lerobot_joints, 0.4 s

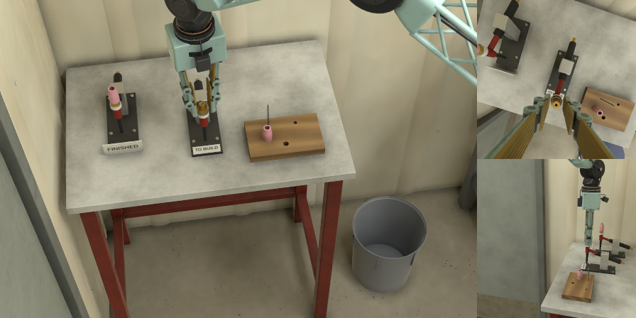R joints -50 61 65 0 54 -140, 666 766 165, 0 0 -100, 18 -98 0, 32. Torso joints 294. Camera -609 799 1593, 61 -5 -79, -13 -99 -3
{"j1.pos": -50.2, "j2.pos": 60.7, "j3.pos": 65.0, "j4.pos": 0.1, "j5.pos": 54.4, "j6.pos": -140.1, "grip.pos": 18, "t1.pos": 294.3}

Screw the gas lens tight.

{"j1.pos": -50.3, "j2.pos": 60.6, "j3.pos": 65.1, "j4.pos": 0.1, "j5.pos": 54.5, "j6.pos": -144.0, "grip.pos": 9, "t1.pos": 294.3}
